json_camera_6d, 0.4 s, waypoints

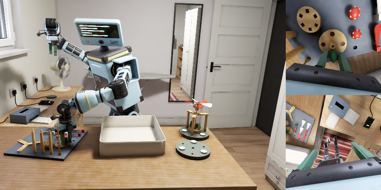R -651 -304 1681, -3 96 27, -58 -24 78, 110. L -434 267 1318, -3 96 27, 59 -20 78, 34. Base. Camera 666, 3 -96 -27
{"right": {"position": [-0.651, -0.304, 1.681], "rotation": [-0.816, 0.128, -0.564, -0.578, -0.235, 0.782], "gripper": 0.110}, "left": {"position": [-0.434, 0.267, 1.318], "rotation": [-0.808, -0.182, 0.561, 0.589, -0.198, 0.784], "gripper": 0.034}, "base": [0.000, 0.000, 0.000]}

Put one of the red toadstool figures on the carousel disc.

{"right": {"position": [-0.651, -0.304, 1.681], "rotation": [-0.816, 0.128, -0.564, -0.578, -0.235, 0.782], "gripper": 0.110}, "left": {"position": [-0.438, 0.243, 1.325], "rotation": [-0.688, -0.218, 0.692, 0.724, -0.159, 0.671], "gripper": 0.034}, "base": [0.000, 0.000, 0.000]}
